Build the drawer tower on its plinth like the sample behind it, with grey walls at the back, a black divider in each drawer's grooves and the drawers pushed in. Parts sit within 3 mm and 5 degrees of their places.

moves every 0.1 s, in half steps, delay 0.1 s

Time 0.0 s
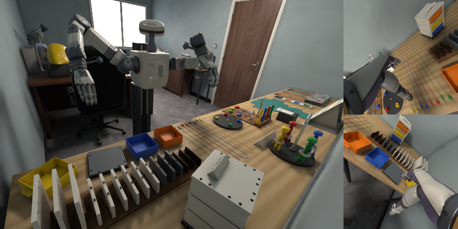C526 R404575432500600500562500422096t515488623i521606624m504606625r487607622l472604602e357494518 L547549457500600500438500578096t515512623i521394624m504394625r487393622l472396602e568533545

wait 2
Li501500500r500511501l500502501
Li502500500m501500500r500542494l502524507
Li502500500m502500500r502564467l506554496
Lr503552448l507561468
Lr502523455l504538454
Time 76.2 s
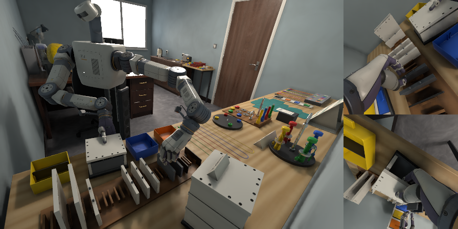C526 R433612391542499409500600499005t515535625i521555627m504555626r488569622l472571609e338583456 L507608369500600500581500558016t515469624i523438625m507438626r490460566l479461559e510546458

R500508500e500492496
Rt497506499i500502500m500499499
Rt497509498i500506501m500498498
Rt497513496i499506500m500498497
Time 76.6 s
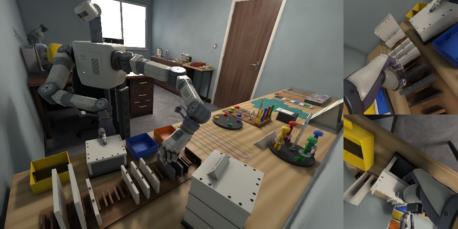C526 R433614391542499409500600499006t514535625i521557627m504556626r488569622l472571609e338582456 L507608369500600500581500558016t515469624i523438625m507438626r490460566l479461559e510546457

Rt498515494i499505500m501495496
Rt498513495i500497498m501491495
Rt497513495i500494499m501489496
hold
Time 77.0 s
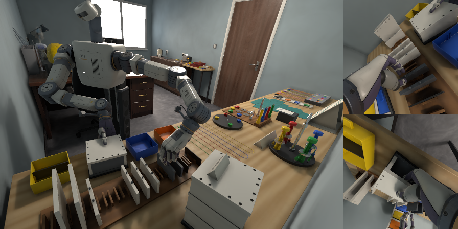C526 R433613391542499409500600499006t514539624i521560626m504559626r488569622l472571609e338582456 L506608369500600500581500558016t515469624i523438625m507438626r490460566l479461559e510546457

Rt496502499i500493499m500494499
Rt496504499i500491498m500492499
Rt496506498i500490497m501491498 L500502500
Rt497511497m501490497 L498508500500498500500
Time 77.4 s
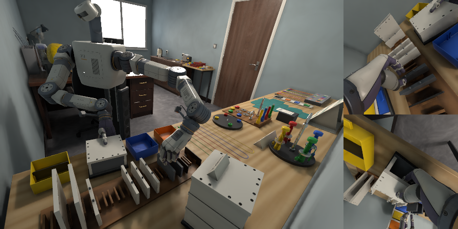C526 R433614391542499409500600499006t513535625i521556626m503556627r488569622l472571609e338582456 L507608369500600500581500558016t515469624i523438625m507438626r490460566l479461559e510546457

Rt497515495m501490495 L496516500
Rt497517494m501491495 L496522500
L498524500
L500526500
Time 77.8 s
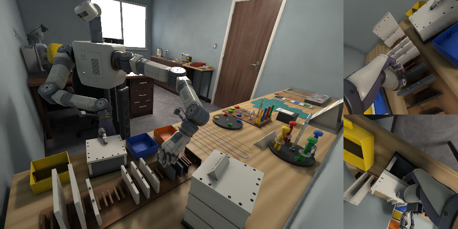C526 R433614391542499409500600499005t512535625i522555626m504555627r488569622l472571609e338582456 L506612369500600500581500559016t515469624i523438625m507438626r490460566l479461559e510546457

L500524500
L500514500
hold
hold
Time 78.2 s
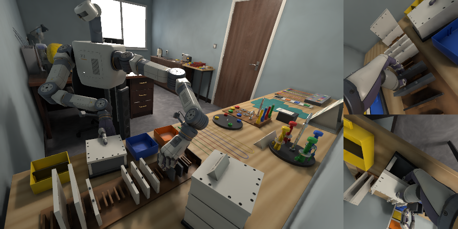C526 R433614391542499409500600499005t512535625i522555626m505555626r488569622l472571609e338582456 L506616369500600500581500559016t515469624i523438625m507438626r490460566l479461559e509548457

L500500500
Lt501494500i498505500m497506500
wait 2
Lt500498500
Lt500497500i499503500m501502499
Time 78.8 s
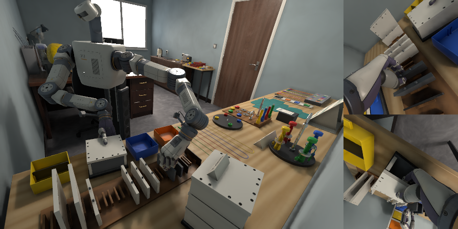C526 R433614391542499409500600499005t512535625i522555626m505555626r488569622l472571609e338582456 L506616369500600500581500559008t515465625i522442626m504442626r490460566l479461559e509548457

Lt500495499i499504499m501503498
Lt500494499i499505499
Lt500493498i499505498m501503497
Lt500491497i499504498
Lt500490496i500501499m500503498
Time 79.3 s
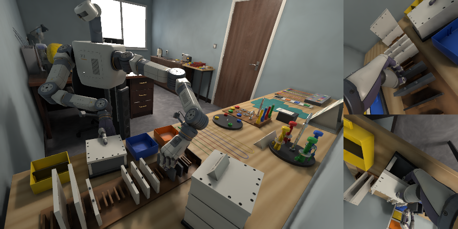C526 R433614391542499409500600499005t512535625i522555626m505555626r488569622l472571609e338582456 L506616369500600500581500559006t515465625i520443626m505443624r490460566l479461559e509548457

hold
hold
Lt499500500m499501501
Rt497504499i499495498m499499499 L500496500t499501501i501504500m499502502
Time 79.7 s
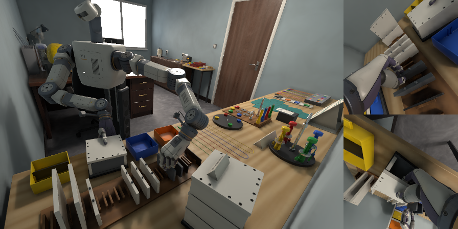C526 R433614391542499409500600499005t512535625i522555626m505555626r488569622l472571609e338582456 L506616369500600500581500559006t515463624i521442626m504442624r490460566l479461559e509548457

Rt499501500i500498500m500499500 L500472500i501505499m499504501
Rt500499500i500501500m500501500r500501500l500501500 L498446500500498500500t499498501i501505499
Rt500498500i500503500m501503500r500504500l500504500 L484432502500488500500t500494499i501504498m500503499
R498500504t500496499i500507500m501505499r500506500l500506500 L466434502500476500500t501491497i500502498m501502498
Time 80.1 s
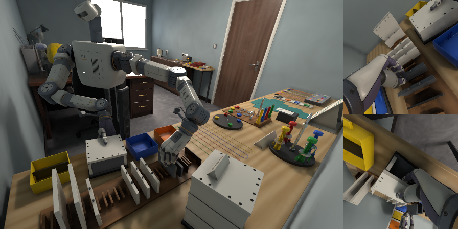C526 R433614391542499409500600499008t512533626i522556626m505557627r488569622l472571609e338582456 L506609369500600500580500560008t514467626i522445625m503444626r490460566l479461559e510546458

R489500523t501489499i500513500m500513499r500511500l500512500e485524514 L456446503500468500500
R477500543t502492499i500512499m499512499r500506500l500506500e470538522 L450460504500462500500
R468500558t502496500i499506499m499507500r500501500l500500499e460536521 L448468504500460502500t500498499i498499501m500499499
R465498564t502500500m499500500r500494500l500494500e459540525 L448474504500460502500t500496499i497501501
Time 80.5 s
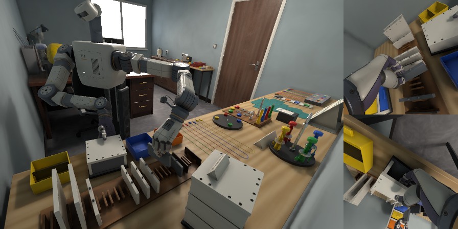C526 R430614397542499409500600499029t514525625i522569626m504569626r488579622l472581609e335586458 L496598369500600500563500577007t514465625i522443625m504443626r490460566l479461559e514541466

R464496569i500498500r500491500l500492500e460546533 L452478502500460500500t500495499i497504500
R462488571502498500500r500492500l500493500e457536529 L450478502500458500500t501494498
R463460567502496500500i500499500 L450478504500458502500t502493498i500506498
R468436558500494500500 L448480504500460502500t502492498i502504498m501502500
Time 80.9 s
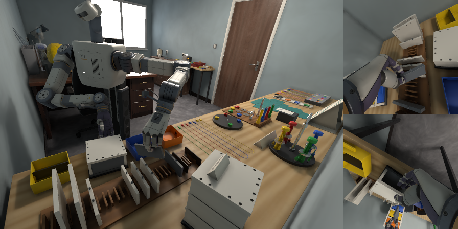C526 R422612412543500410500600500027t515525625i521568626m504568626r488569622l472572609e326594463 L486593370500600500538500592007t514464624i519442626m504442625r490460566l479461559e516538471

R480432539500492500500 L450484502500460500500
R489442523 L450486502500458500500
R497466508500498500500 L450486502502460500500
L448486502500460500500
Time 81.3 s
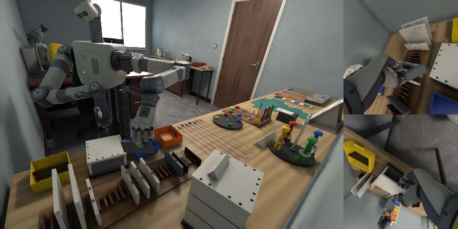C526 R418599419547500412500600500027t515525625i521568626m504568626r488568622l472571609e321592462 L475590371500600500511500599006t515463624i521442626m505442626r490460566l479461559e515538470

L448486502500458500500
L446488504500458500500
L444490502500460500500
L442494503500460500500
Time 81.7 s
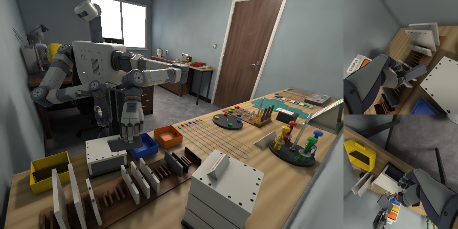C526 R418598419547500412500600500027t515525625i521568626m504568626r488568622l472571609e321591461 L464587372500600500481500598006t515463625i521442626m505442626r490460566l479461559e513541463

L438498503500460500500
L434506506500462500500e458516434
R498500500 L446524504502474500500
L466538502
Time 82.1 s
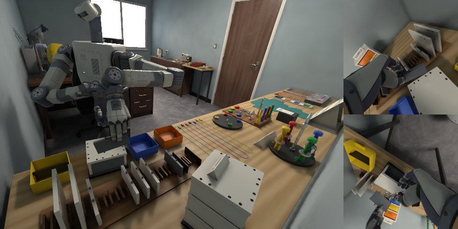C526 R418598419547500412500600500027t515525625i521568626m504568626r488568622l472571609e321591461 L451588372500600499455501590006t515463625i521442626m505442626r490460566l479461559e505545450

L486532502
L496514500
hold
hold
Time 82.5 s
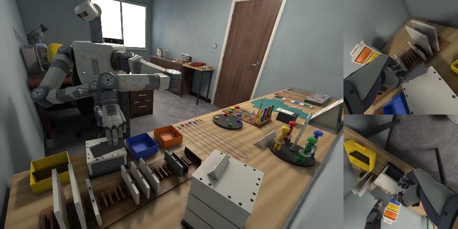C526 R418598419547500412500600500027t515525625i521568626m504568626r488568622l472571609e321591461 L448593373500600500453500588006t515463625i521442626m505442626r490460566l479461559e502547447

hold
hold
L502500500500498500500
hold
